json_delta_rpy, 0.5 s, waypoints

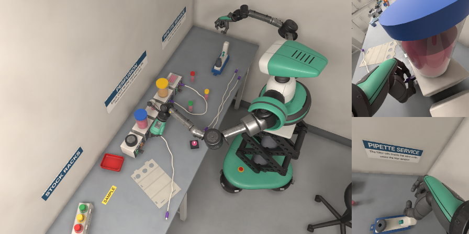R 550 -333 260, 15 34 -93, 91 -42 0, 16, tips 17 25 106, 17 69 108, 6 43 74, -10 40 66, -22 39 59. L 628 441 33, 22 -7 -97, 3 -100 8, 2, tips 17 -34 106, 18 -58 108, 6 -45 63, -10 -42 56, -22 -42 51. Base. Camera 39 1167 1594, 28 -48 -83, -88 -47 -3

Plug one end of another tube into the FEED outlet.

{"right": {"position": {"x": 0.3, "y": -0.2, "z": -0.2}, "thumb": {"thumb_x": -0.6, "thumb_y": -0.4, "thumb_z": -0.2}, "index": {"index_x": -0.3, "index_y": -0.1, "index_z": 0.2}, "middle": {"middle_x": 0.0, "middle_y": 0.0, "middle_z": 0.1}, "ring": {"ring_x": 0.0, "ring_y": 0.1, "ring_z": 0.0}, "little": {"little_x": 0.7, "little_y": 0.8, "little_z": -0.8}}, "left": {"position": {"x": 5.1, "y": -0.4, "z": 0.0}, "rotation": {"roll": -0.7, "pitch": -0.3, "yaw": 0.1}, "grip": 0.00, "thumb": {"thumb_x": 4.6, "thumb_y": -25.5, "thumb_z": -18.0}, "index": {"index_x": 6.0, "index_y": 24.0, "index_z": -20.5}, "middle": {"middle_x": 0.0, "middle_y": 0.0, "middle_z": 1.0}, "ring": {"ring_x": -0.5, "ring_y": 0.5, "ring_z": 0.6}, "little": {"little_x": 0.6, "little_y": 0.8, "little_z": 0.2}}, "base": {"forward": -0.2, "left": 0.0, "turn_left": 0.0}}
